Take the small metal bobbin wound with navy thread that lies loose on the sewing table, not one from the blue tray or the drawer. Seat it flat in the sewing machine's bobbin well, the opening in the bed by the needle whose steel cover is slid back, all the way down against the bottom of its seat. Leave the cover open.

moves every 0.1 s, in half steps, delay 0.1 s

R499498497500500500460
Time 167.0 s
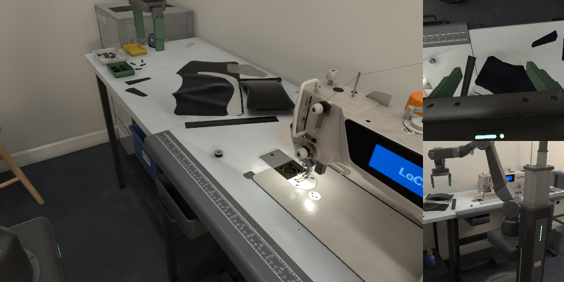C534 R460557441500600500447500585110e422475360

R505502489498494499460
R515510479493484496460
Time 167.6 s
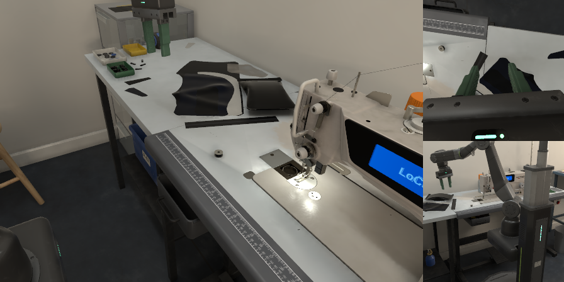C534 R468562432507599489427513568040e423475360

R563540428467442495500
R563542428465442498500
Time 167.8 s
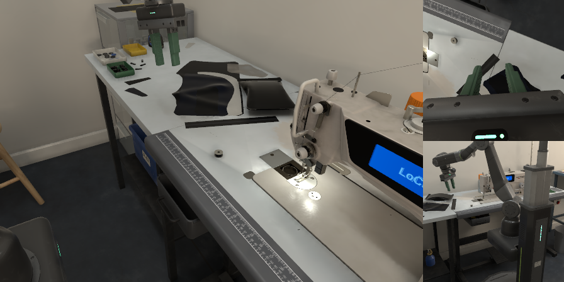C534 R474567425513597480415521548039e425476361

R561544432464442500500
R560544434463444502500
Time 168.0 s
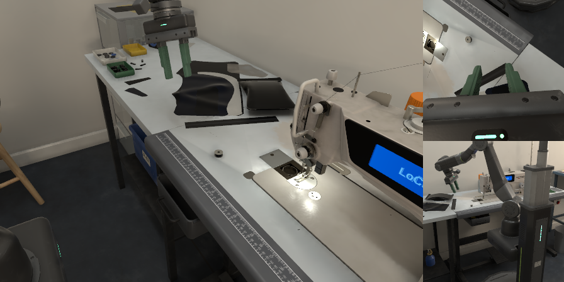C534 R481572417518594470407526526039e427477363

R559548436462446505500
R558550437458446508500
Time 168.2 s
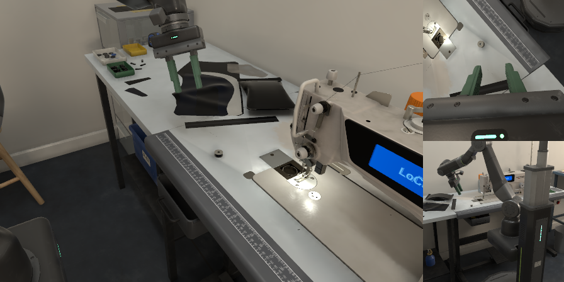C534 R488577410524589462404526502039e430478365

R554552442459450511500
R549552446461456512500
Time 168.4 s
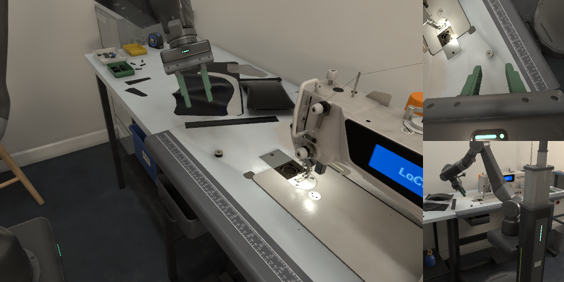C534 R494582404529584453405521479039e433481368

R540546455465462512500
R531540464470470510500
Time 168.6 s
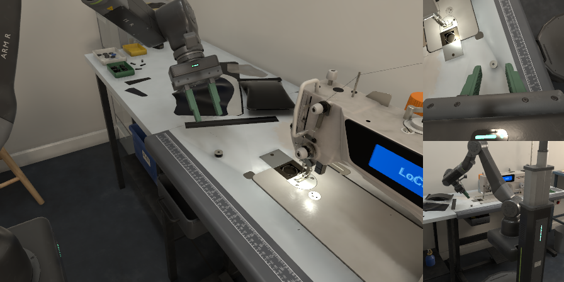C534 R499588399533578447408512462039e437484372

R523530476479478507500
R516522481484484505500
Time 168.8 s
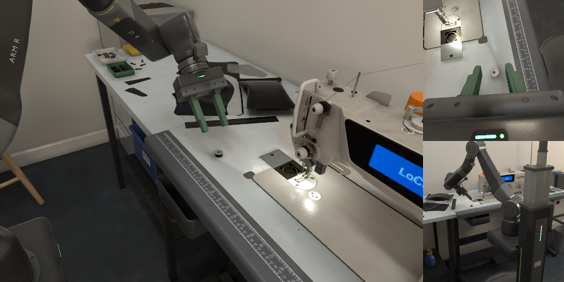C534 R502591396535574443412506454039e439487375

R508512488492490503500
R503504495497496501500
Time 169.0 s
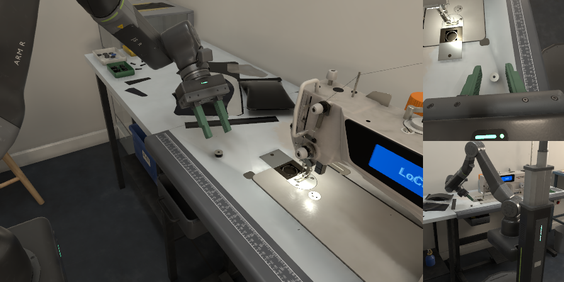C534 R504595394537571440415500447039e441489377

hold
hold
hold
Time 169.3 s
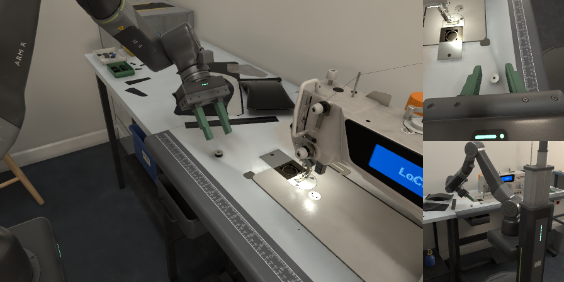C534 R504595394538571440416500447039e441490377

hold
R499496497
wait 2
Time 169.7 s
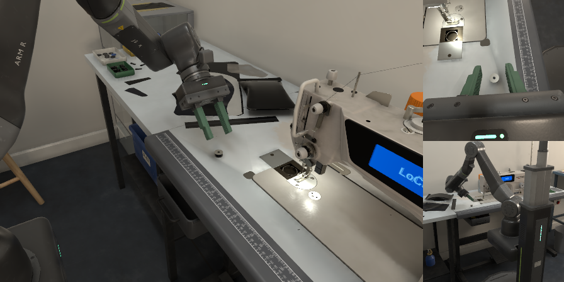C534 R504595394538571440416500447039e441490377

R499500497
R500512496
R502526496
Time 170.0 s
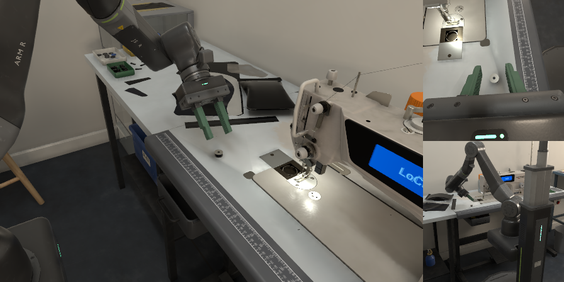C534 R504595394538571440415500447039e441490377

R504538497
R502542496
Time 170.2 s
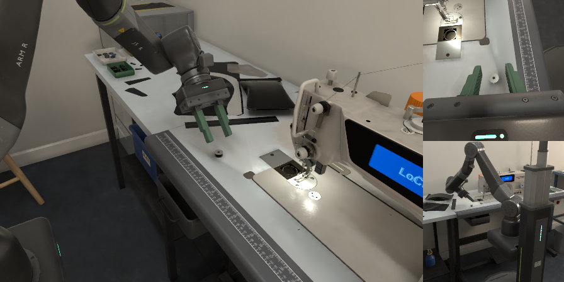C534 R504597393538571440415500447039e442491378

R500534496
R499522497
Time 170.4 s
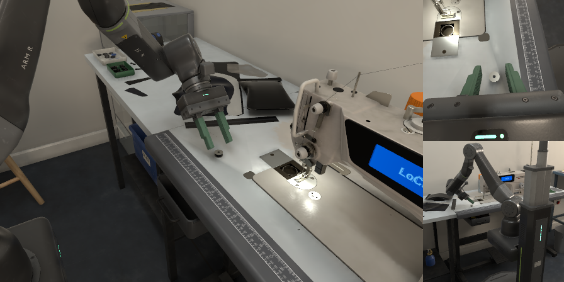C534 R505602393538571440415500447039e444493380

R500510500
hold
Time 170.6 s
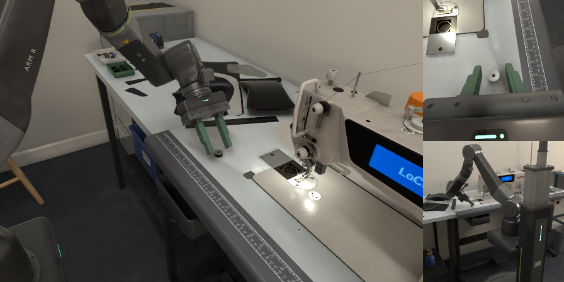C534 R505605393538571440415500447039e444495382

hold
R499498497
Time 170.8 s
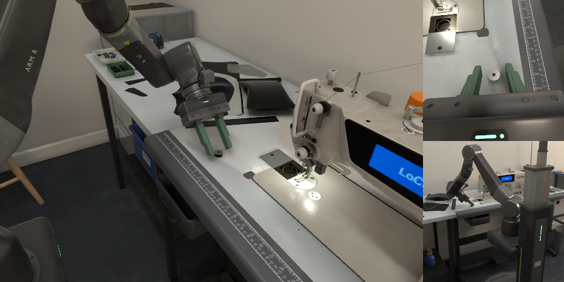C534 R505605393538571440415500447039e444495382

hold
R499500497
R500500500500502500500
R500500500
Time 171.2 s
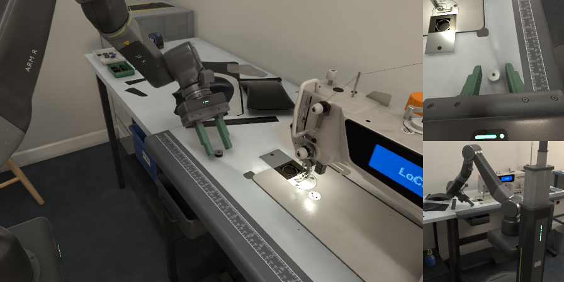C534 R505605393538571440415500447039e444495382

hold
hold
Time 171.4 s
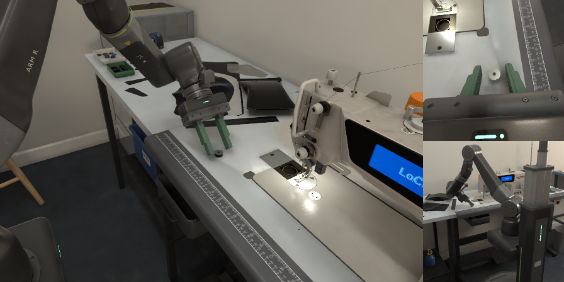C534 R505606394537571440415500447039e445495382

R499498497500500500478
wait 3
R499500497
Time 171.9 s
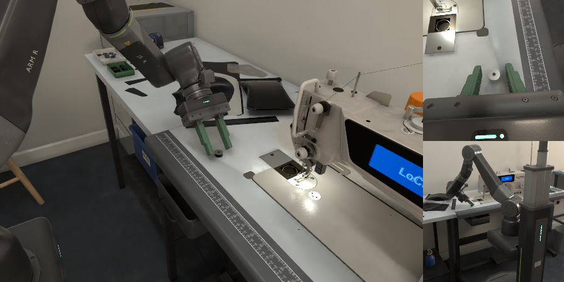C534 R505605394537571440415500447039e445495382

hold
R499498497
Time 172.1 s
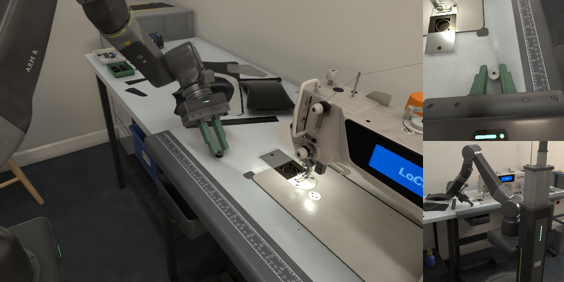C534 R505605394537571440415500447019e445495382

R501484498
R506470496
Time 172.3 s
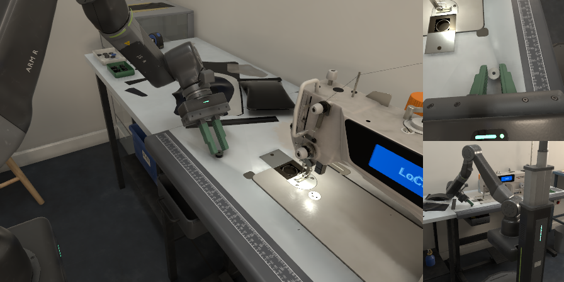C534 R505605394537571440415500447019e445495382

R526462493
R547464490
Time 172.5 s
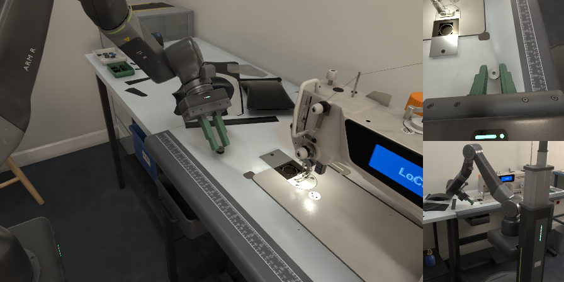C534 R506602393537571440415500447019e444494381

R572478485
R589494482
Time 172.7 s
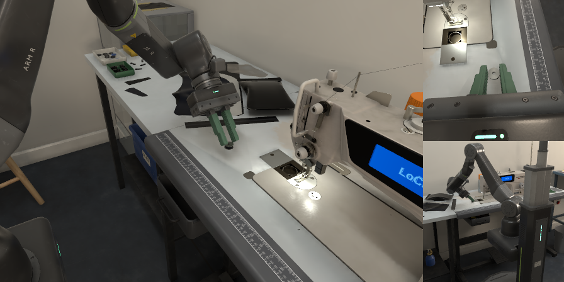C534 R512598392537571440415500447019e446493379

R595502480
R589502482
